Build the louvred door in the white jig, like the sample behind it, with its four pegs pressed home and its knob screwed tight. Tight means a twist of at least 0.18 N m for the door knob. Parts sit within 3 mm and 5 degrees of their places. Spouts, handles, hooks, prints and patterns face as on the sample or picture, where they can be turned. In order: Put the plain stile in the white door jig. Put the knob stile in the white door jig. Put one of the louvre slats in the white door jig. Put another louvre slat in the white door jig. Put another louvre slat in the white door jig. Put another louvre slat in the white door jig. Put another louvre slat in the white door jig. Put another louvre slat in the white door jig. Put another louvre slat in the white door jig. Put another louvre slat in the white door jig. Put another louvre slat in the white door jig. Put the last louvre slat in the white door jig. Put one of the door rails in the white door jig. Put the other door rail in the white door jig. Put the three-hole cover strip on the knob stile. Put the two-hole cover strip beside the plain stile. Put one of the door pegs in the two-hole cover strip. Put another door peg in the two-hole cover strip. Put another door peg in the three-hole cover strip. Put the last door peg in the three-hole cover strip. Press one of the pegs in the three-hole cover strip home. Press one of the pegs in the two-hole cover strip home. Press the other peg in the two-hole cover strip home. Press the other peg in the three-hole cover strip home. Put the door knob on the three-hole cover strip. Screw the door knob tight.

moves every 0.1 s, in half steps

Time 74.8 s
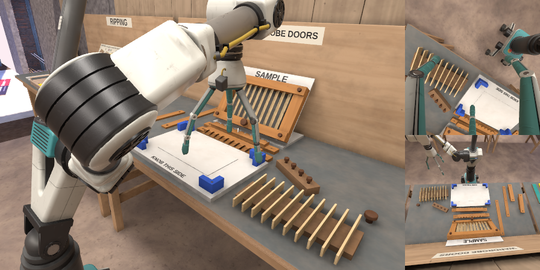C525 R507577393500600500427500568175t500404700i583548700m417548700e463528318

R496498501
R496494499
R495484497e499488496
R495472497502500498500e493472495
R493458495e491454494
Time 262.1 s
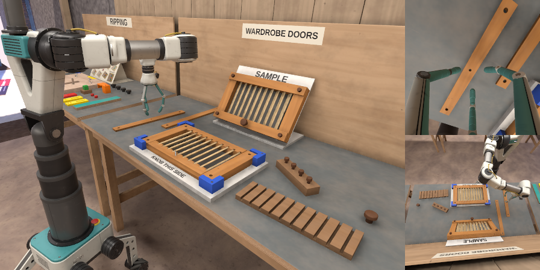C525 R428626585501600499563499422067t500460700i534520699m466520699e476537513

hold
hold
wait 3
R498498498
R498500498
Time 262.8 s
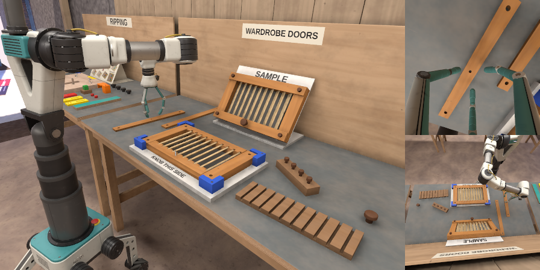C525 R428628585500600500563499422067t500460700i534520699m466520699e476538513

hold
hold
hold
R498514498
R498530498
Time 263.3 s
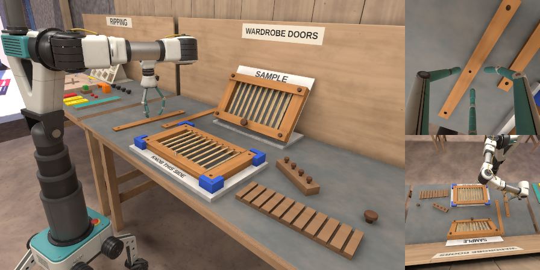C525 R428629585500600500563500422067t500460700i534520699m466520699e476538512

R498546498
R498546498
R498534498
hold
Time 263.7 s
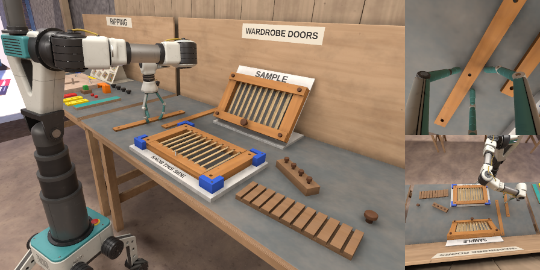C525 R428636584500600500563499422067t500460700i534520699m466520699e475542513

hold
hold
hold
Rt500507500i495497500m506497500
Rt500506501i496497501m505497501
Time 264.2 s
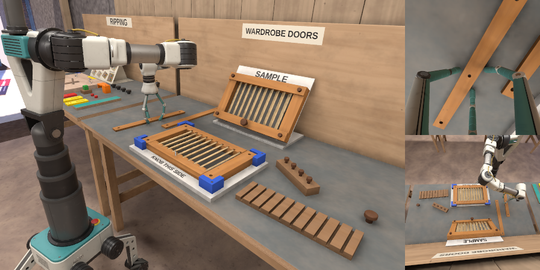C525 R428637584500600500563499422067t500460700i534520699m466520699e475542513

Rt500505501i496497501m505497501
Rt500506501i495497501m505497501
Rt500507500i494497500m506496500
Rt500508499i494497500m506496500
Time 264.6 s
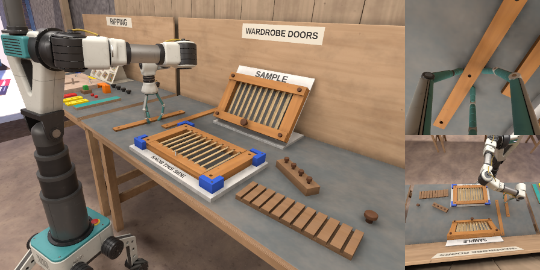C525 R428637584500600500563500422052t500467701i528517700m473517701e475542513

Ri494495499m506495499
Rt500506499i496495500m504495500
Ri498496500m502495499
Ri500496500m500495500
Ri501496500m499496500
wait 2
R498478500
R498454498
